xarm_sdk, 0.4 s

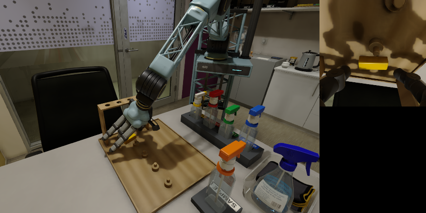R 809 -288 64, -13 -40 -91, 93 -38 3, 78, tips 0 -52 176, 30 123 159, 0 49 178, -30 119 162. Base. Camera 1329 19 508, -84 -29 -47, -33 94 2
arm.set_servo_cartesian([808.5, -288.1, 63.7, 178.0, 24.9, 67.1])
arm.set_gripper_position(434)
arm.move_thumb(0.0, -52.1, 176.1)
arm.move_index(30.3, 123.0, 158.6)
arm.move_middle(0.0, 49.0, 178.3)
arm.move_ring(-30.3, 118.8, 162.1)
base.move(0.0, 0.0, 0.0)

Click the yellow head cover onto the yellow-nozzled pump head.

arm.set_servo_cartesian([804.8, -301.4, 34.1, 177.9, 24.9, 67.1])
arm.move_thumb(0.0, -52.2, 176.1)
arm.move_index(30.3, 125.2, 156.4)
arm.move_middle(0.0, 49.3, 178.3)
arm.move_ring(-30.3, 124.4, 156.5)
base.move(0.1, 0.0, 0.0)
